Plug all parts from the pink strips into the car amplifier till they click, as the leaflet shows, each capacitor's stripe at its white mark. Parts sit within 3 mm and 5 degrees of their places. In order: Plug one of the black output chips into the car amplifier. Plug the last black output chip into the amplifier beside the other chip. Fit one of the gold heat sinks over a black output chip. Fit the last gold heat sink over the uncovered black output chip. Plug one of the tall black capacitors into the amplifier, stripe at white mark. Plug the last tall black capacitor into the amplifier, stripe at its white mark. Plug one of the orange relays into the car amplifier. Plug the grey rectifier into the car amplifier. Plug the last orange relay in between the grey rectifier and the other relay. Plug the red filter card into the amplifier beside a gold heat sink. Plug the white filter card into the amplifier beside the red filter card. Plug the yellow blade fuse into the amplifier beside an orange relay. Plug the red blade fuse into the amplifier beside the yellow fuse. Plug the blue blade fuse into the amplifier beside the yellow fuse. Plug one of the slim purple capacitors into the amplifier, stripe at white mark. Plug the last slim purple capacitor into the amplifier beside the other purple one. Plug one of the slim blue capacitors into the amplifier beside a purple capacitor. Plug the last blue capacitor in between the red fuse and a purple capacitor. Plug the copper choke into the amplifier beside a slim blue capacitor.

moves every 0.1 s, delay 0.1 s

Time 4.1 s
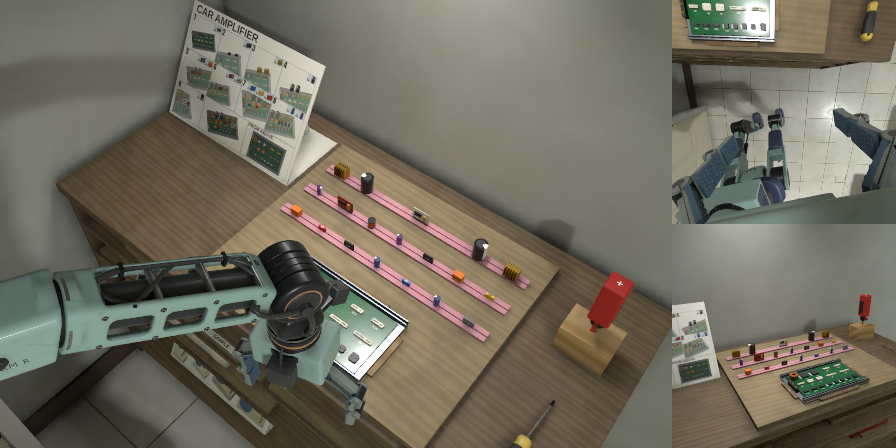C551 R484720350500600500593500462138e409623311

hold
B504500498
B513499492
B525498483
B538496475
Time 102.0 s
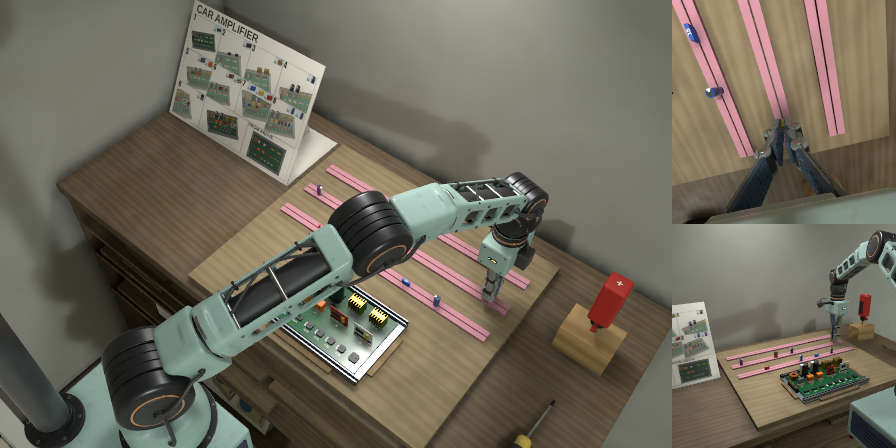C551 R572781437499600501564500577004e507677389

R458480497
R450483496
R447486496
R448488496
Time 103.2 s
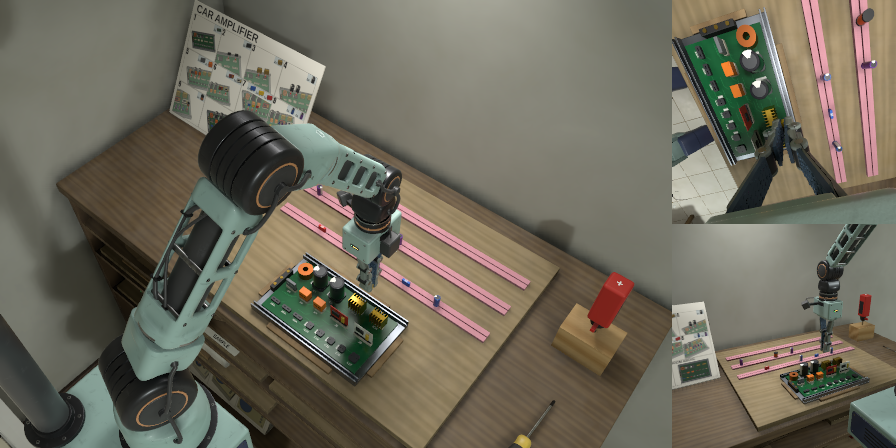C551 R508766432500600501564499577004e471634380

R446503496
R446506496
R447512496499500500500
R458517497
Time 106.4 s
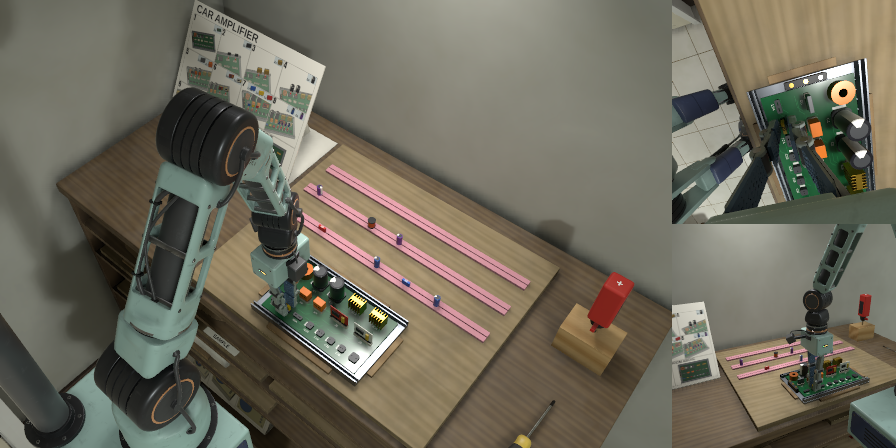C551 R470781429500600500564500577015e460633389

R500486500
R502477507e490491487
R507472520e491493491
R511476533500500500508
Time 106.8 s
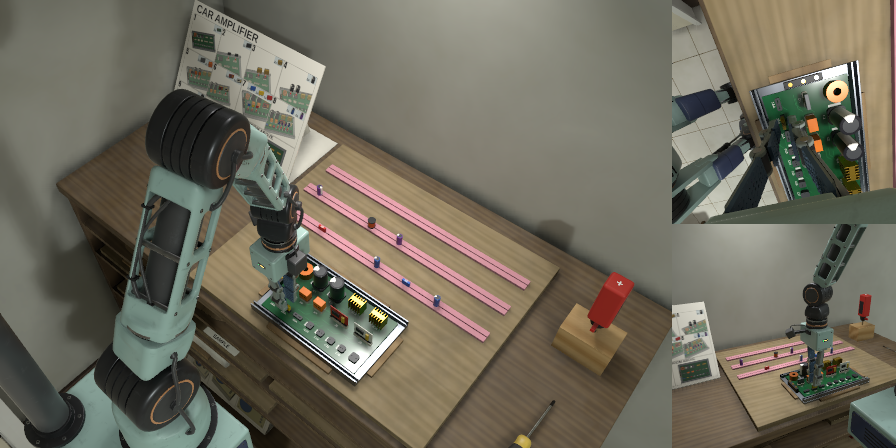C551 R471773431500600500564500577015e456630384

R514486543
R515496547
R516501550
R516505549
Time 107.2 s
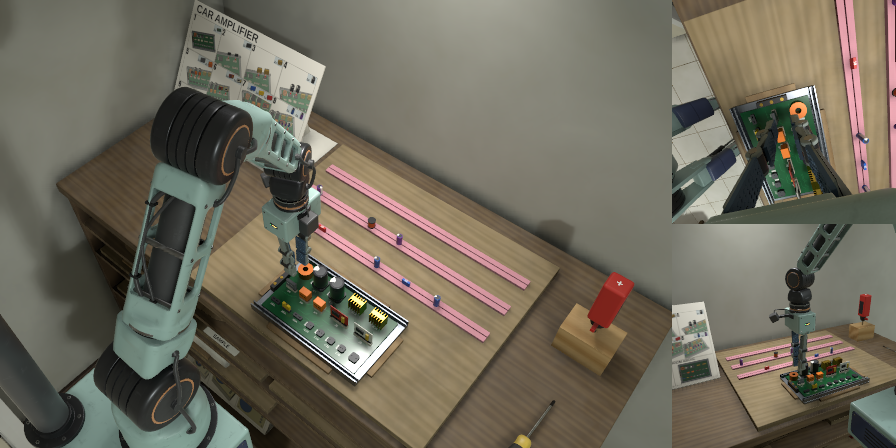C551 R476768447500600500564500577023e459633390

R516507549
R516510548
R515513546
R513516540
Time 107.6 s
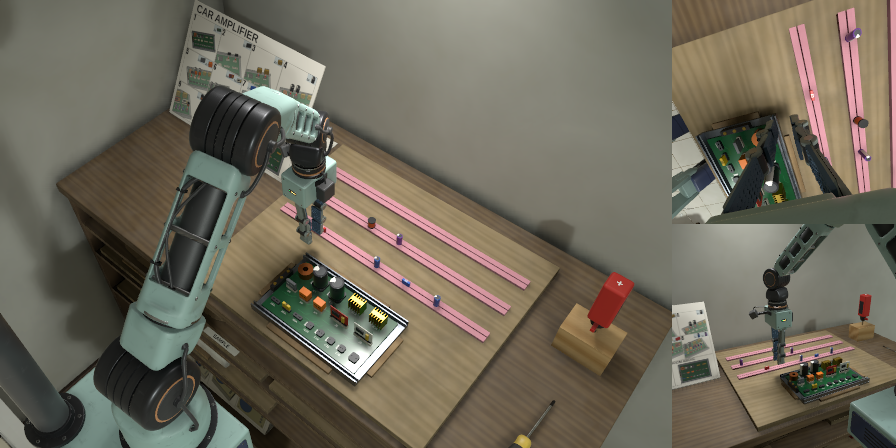C551 R483771469499600499564501577023e466645404

R509517526
R505514514
R501510505
R500506501
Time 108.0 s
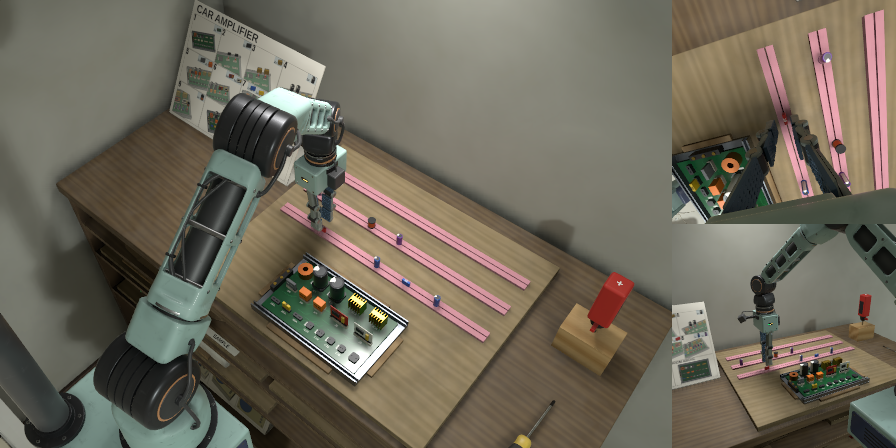C551 R487778482500600499564501577023e469656413

hold
hold
hold
R500506500
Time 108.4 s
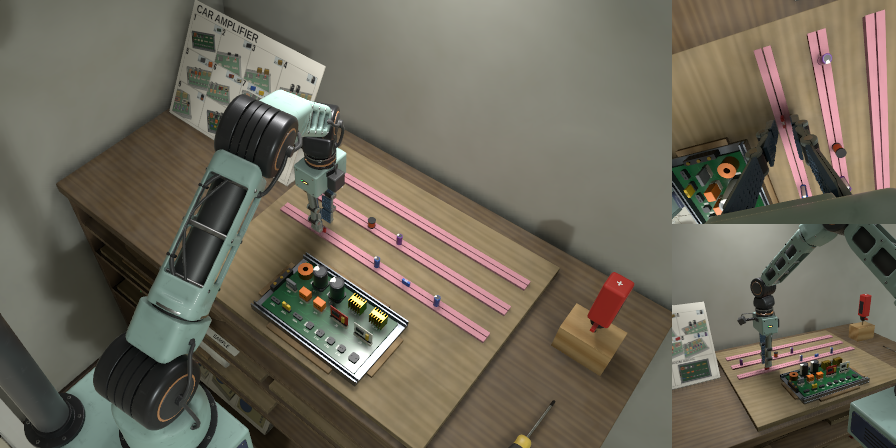C551 R487779482500600500564500577023e469656414

R500511500
R500511500
R500508499
R500504499
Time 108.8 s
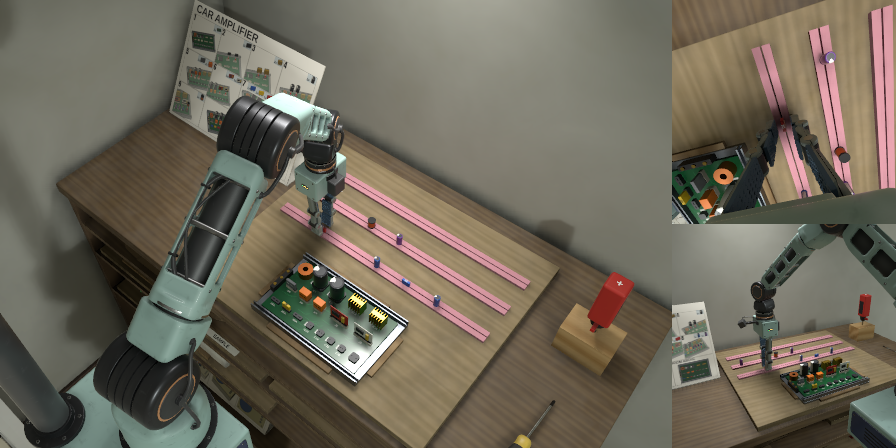C551 R487783482500600500564500577023e470658415

R500501500
hold
R500500500500499500477
R500500500
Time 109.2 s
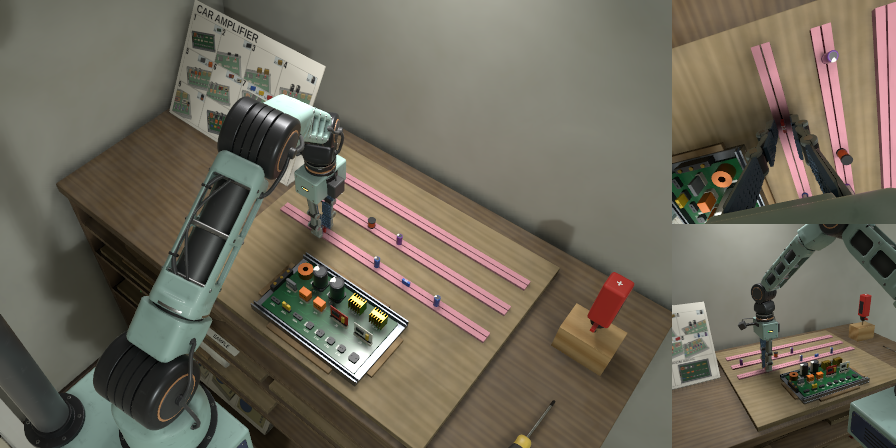C551 R487784482500600500564500577023e470658415

hold
hold
hold
hold
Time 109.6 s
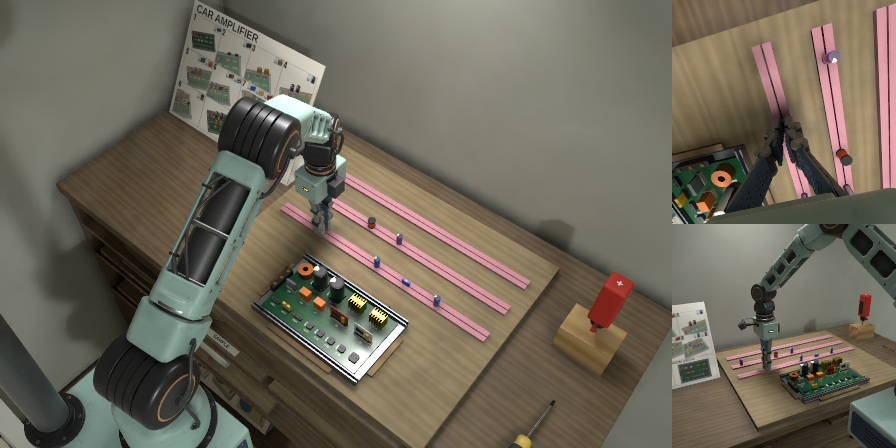C551 R487784482500600500563500578005e470658415

R500499500
R500496500
R500491499
R499483496
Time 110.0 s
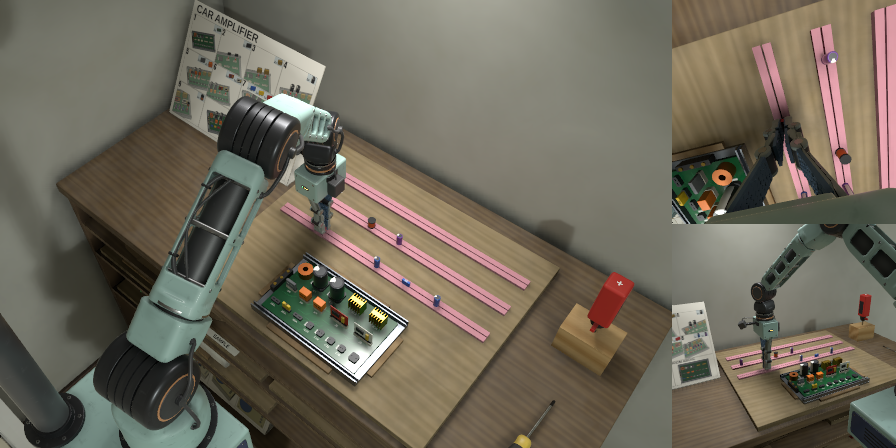C551 R487782482500600500563500578004e470658415

R498476491
R495472478
R492473464
R491478456
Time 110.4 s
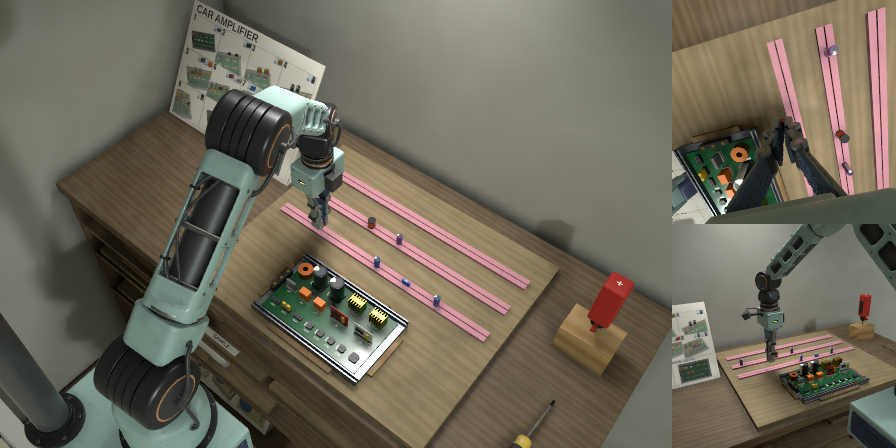C551 R485772474500600501563499578004e468650408

R491486452
R491492450
R490496449
R489501449
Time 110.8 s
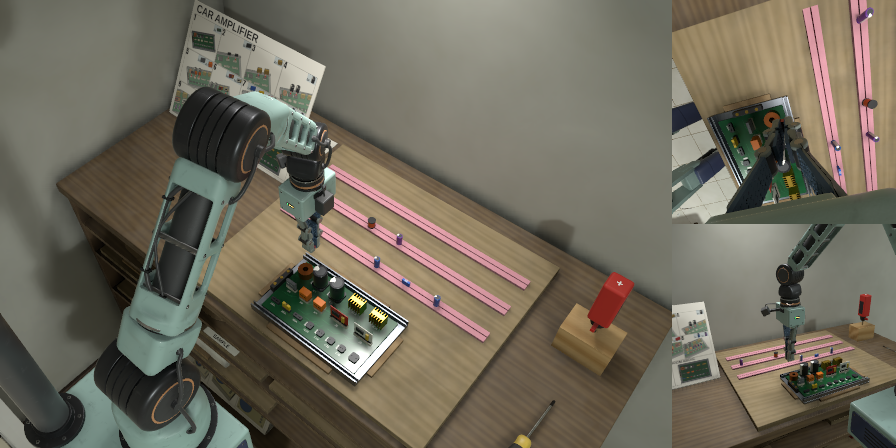C551 R482766453500600501563499578004e463637393

R490505450
R491511451
R492517456
R494520468
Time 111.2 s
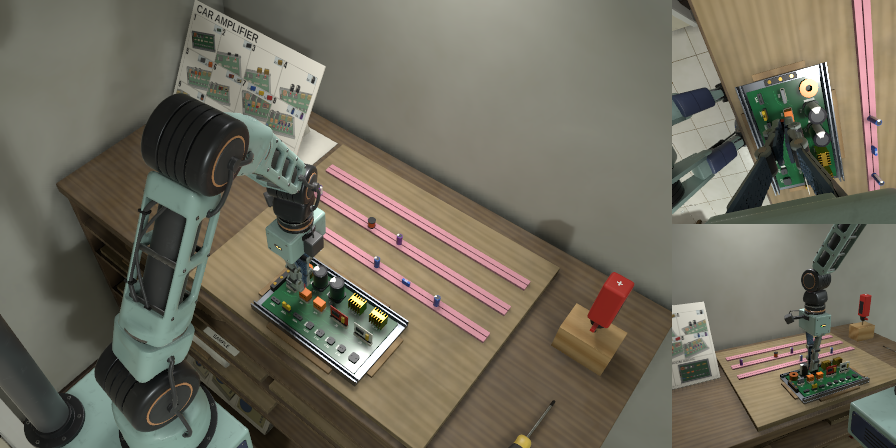C551 R477769431500600501563499578004e458630382

R496520482
R499515493
R500509499
R500503500
